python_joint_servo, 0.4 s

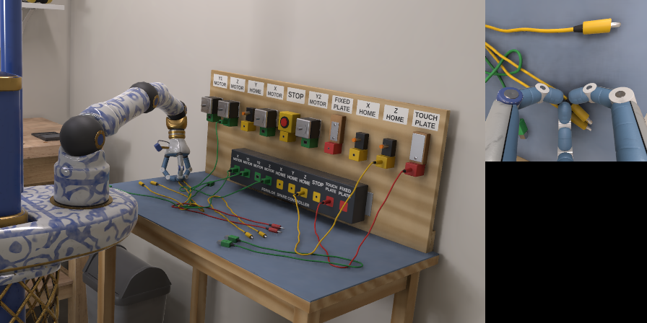R joints -29 72 10 39 -19 86 -29, 574 275 9, -13 -29 -95, 38 87 -31, 9, tips 0 -13 133, 11 6 133, -11 4 132. Torso joints 577. Base. Camera -687 -1415 582, 66 72 -23, 74 -66 7
arm.servo_j([-0.511, 1.260, 0.171, 0.675, -0.334, 1.493, -0.500])
arm.gripper.move(0.009)
arm.move_thumb(0.000, -0.013, 0.133)
arm.move_index(0.011, 0.006, 0.133)
arm.move_middle(-0.011, 0.004, 0.132)
torso.move(0.577)
base.move(0.000, 0.000, 0.000)

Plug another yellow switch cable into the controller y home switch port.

arm.servo_j([-0.527, 1.264, 0.173, 0.678, -0.344, 1.484, -0.523])
arm.gripper.move(0.013)
arm.move_middle(-0.012, 0.014, 0.135)
